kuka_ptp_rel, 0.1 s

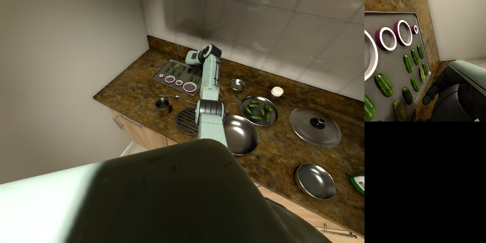R joints -68 58 42 32 -58 -95, 325 836 924, 38 50 -77, -79 61 0, 17, tips 19 31 149, 20 81 150, 8 52 89, -14 48 79. Torso joints 560. Base. Head 76 58. Camera 47 68 1526, 13 51 -85, 97 -24 0

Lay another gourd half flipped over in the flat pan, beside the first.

PTP_REL {A1 -0.68, A2 -2.80, A3 2.90, A4 -1.87, A5 3.59, A6 0.98}
GRIP(16.8)
